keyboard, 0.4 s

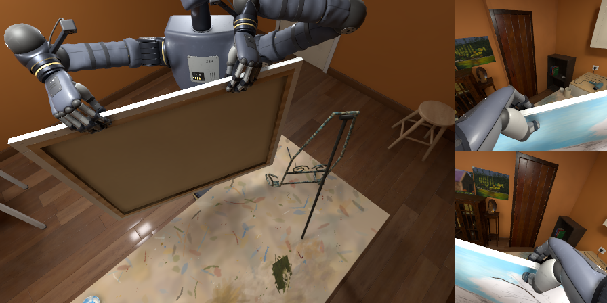R -314 431 392, 47 88 -1, 28 -16 -95, 11, tips 16 31 124, 21 57 125, 4 58 125, -12 58 121, -27 59 109. L -6 436 514, -43 83 -36, -44 16 88, 10, tips 15 -31 124, 21 -56 126, 3 -57 125, -12 -57 122, -28 -58 110. Camera 1237, -2 83 56, 100 3 0

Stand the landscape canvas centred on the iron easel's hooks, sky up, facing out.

R> d69 r4 w55 i2 e2 l1 x11 little 0 1 0 L> d74 r3 w41 k1 e2 l1 x10
